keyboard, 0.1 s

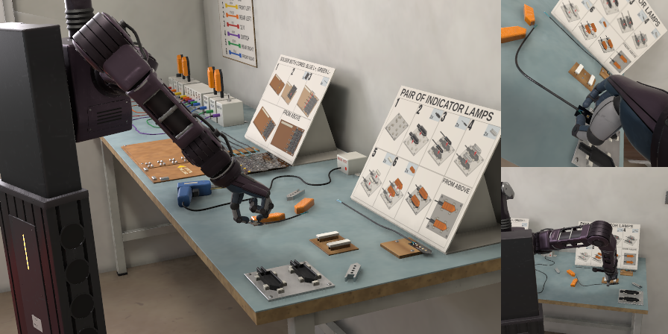R -32 532 1515, 0 100 1, 95 0 32, 8, tips 15 24 91, 15 52 92, 5 37 53, -8 36 47, -18 36 43. Base. Camera 615, -2 26 96, 100 7 0

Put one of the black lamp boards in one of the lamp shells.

> f2 s19 i2 x8
